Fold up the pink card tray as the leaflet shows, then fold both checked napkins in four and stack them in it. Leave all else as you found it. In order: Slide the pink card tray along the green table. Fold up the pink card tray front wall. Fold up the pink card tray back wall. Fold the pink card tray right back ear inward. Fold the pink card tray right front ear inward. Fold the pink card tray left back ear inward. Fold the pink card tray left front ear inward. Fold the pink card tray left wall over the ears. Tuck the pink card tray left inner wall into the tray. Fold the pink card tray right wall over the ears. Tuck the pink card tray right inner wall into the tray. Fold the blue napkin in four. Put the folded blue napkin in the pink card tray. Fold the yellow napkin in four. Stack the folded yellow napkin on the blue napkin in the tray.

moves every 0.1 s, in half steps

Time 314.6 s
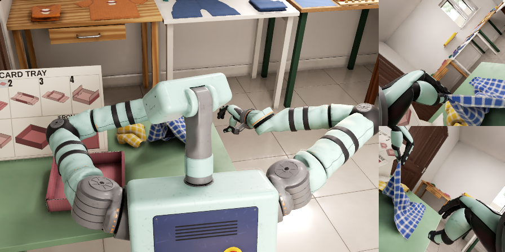C534 R536709568460586533470454583040t513513604i518566605m503566605e626661505 L481696566493590542516543411000t512462604i521461605m503462605e417681507

hold
R500496498
hold
R493502495502500502500 L500492498
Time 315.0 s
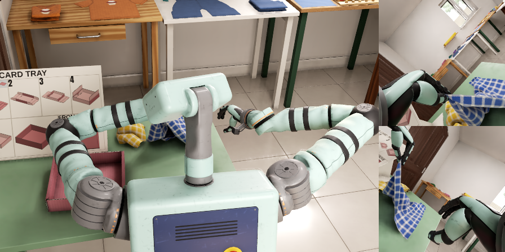C534 R536710568460585534470453583040t513513604i518566605m503566605e626661505 L481696566493590542516543411000t512462604i521461605m503462605e417681507

R480518489503498504500 L500480498
R469532482503498506500 L500468498
R463536479503498506500 L497466496
R463534479503496506500 L497466496
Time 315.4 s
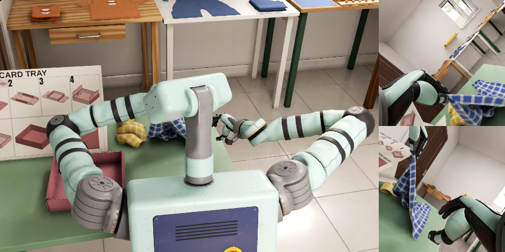C534 R529717565456583535471450582040t513513604i518566605m503566605e623667510 L481690566493590542516543411000t512462604i521461605m503462605e418678507

R465534479503496508500e478534529 L499464496
R465536479503498508500 L499466496
R465536481503498506500 L498466498
R472528484503496506500 L498470498
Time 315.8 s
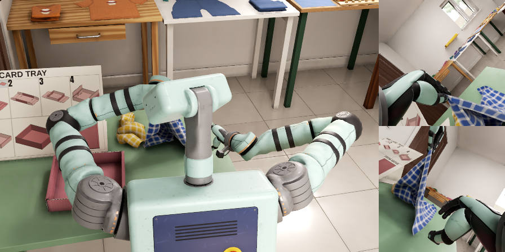C534 R521725561451580535471447580040t513513604i518566605m503566605e619675516 L481683566493590542516543411000t512462604i521461605m503462605e419674507

R484512490
R495500495 L499494496
hold
hold
hold
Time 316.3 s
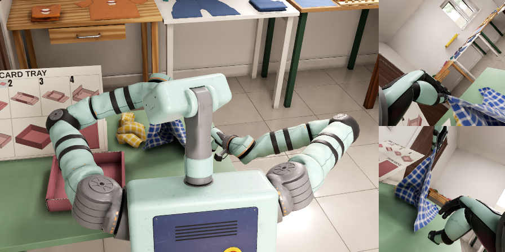C534 R520727560450579535471447580040t513513604i518566605m503566605e618678517 L481682566493590542516543411000t512462604i521461605m503462605e419673507

hold
hold
R500498500
hold
hold
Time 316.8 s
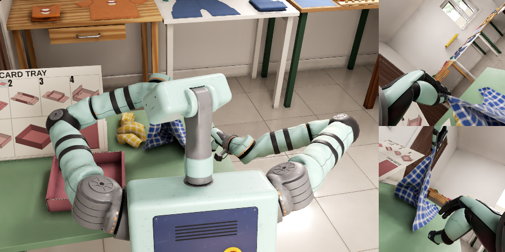C534 R520727560450579535471447580040t513513604i518566605m503566605e618678517 L481682566493590542516543411000t512462604i521461605m503462605e419673507

R491502491499514508500t500502500i500499500m501498500
R482508484496526517500t500505500i500495500m501495500
R477510481495530519500
R477508481495530519500t500501500i500499500m500499500
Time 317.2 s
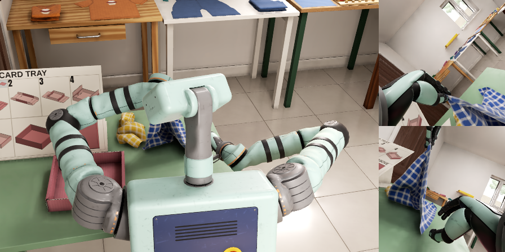C534 R516729558448575542493447585032t513517604i518562605m504561605e613687520 L481682566493590542516543411000t512462604i521461605m503462605e419673507

R477508481497530519500t500505500i500497500m500498500
R477508481497530519500t500499500i500500501m499500500e456586506
R477508481497530521500t500505500i500496500m500498500e457602494
R479510483497528519500t500499500i500499500m499500500e456602486
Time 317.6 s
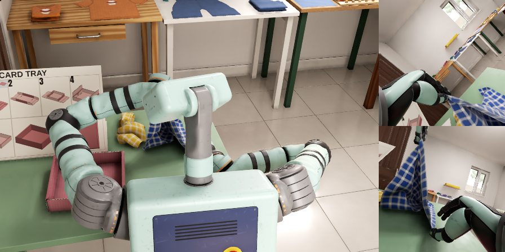C534 R512731554448568551520451585028t513519604i518560605m503560605e604705522 L481682566493590542516543411000t512462604i521461605m503462605e419673507

R484510498497518510500i500500499m501500500e468568488
R488506516i500501500m500501500e483528496
R489504522e492510499
R491504521e494506501
